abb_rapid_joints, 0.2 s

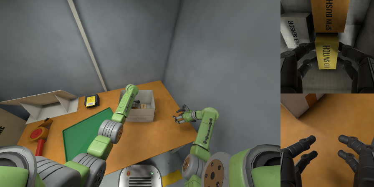R joints 34 -34 82 49 70 -109 48, 483 -301 116, 40 41 -82, 71 -71 0, 45, tips 19 -30 146, 18 31 147, -18 31 147, -18 -30 147. L joints -16 15 48 31 28 -120 55, 578 115 75, 0 22 -97, -100 0 0, 34, tips 18 24 147, 18 -26 146, -18 -25 146, -18 26 146. Torso joints 739. Base. Head 0 48. Camera 112 -1 804, 67 0 -74, 0 -100 0
T_ROB_R: MoveAbsJ [34.5,-33.9,82.0,49.1,69.8,-109.4,48.0], vmax, fine, tool0;
T_ROB_R: g_MoveTo 45.0;
T_ROB_R: Set_thumb [18.8,-30.4,146.4];
T_ROB_R: Set_index [18.4,30.6,146.5];
T_ROB_R: Set_middle [-18.4,30.9,146.9];
T_ROB_R: Set_ring [-18.4,-30.2,146.5];
T_ROB_L: MoveAbsJ [-15.6,14.5,48.2,31.0,28.2,-119.7,55.0], vmax, fine, tool0;
T_ROB_L: g_MoveTo 34.1;
T_ROB_L: Set_thumb [18.3,24.2,146.7];
T_ROB_L: Set_index [18.4,-25.9,146.5];
T_ROB_L: Set_middle [-18.4,-24.6,146.5];
T_ROB_L: Set_ring [-18.4,25.5,146.3];
Set_torso [739.3];
Set_base [0.0,0.0,0.0];
Set_head [-0.1,48.0];

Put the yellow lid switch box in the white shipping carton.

T_ROB_R: Set_index [18.4,31.1,146.4];
T_ROB_R: Set_middle [-18.4,31.0,146.9];
T_ROB_R: Set_ring [-18.4,-30.9,146.7];
T_ROB_L: MoveAbsJ [-15.5,14.4,48.0,31.2,28.0,-119.3,54.8], vmax, fine, tool0;
T_ROB_L: g_MoveTo 19.1;
T_ROB_L: Set_thumb [18.3,12.0,143.1];
T_ROB_L: Set_index [18.4,-9.5,141.5];
T_ROB_L: Set_middle [-18.4,-6.6,140.8];
T_ROB_L: Set_ring [-18.4,9.3,141.7];
Set_base [0.1,0.1,0.0];
